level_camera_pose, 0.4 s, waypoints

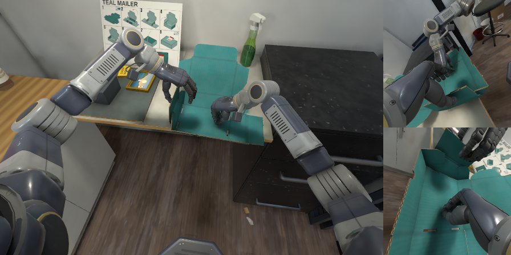R 108 559 467, -1 100 2, -82 -2 58, 0, tips 15 44 123, 22 49 125, 5 47 123, -12 51 122, -28 53 109. L -38 450 479, 15 99 -2, -98 15 13, 57, tips 15 -7 124, 21 -80 125, 4 -79 125, -13 -80 122, -27 -81 109. Base. Head 8 52. Camera 1476, 0 79 62, 100 0 0
R527640367499600502418498558000t500500500i500500500m500500500r500500500l500500500 L490612370515599498402515513057t500500500i500500500m500500500r500500500l500500500 B500500500 E500500

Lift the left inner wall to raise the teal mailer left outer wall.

R527643366500600500418500558000t504527486i497485493m500495497 L493610370514599498402514516050t500494500i500502500m500502500r500502500l500501500
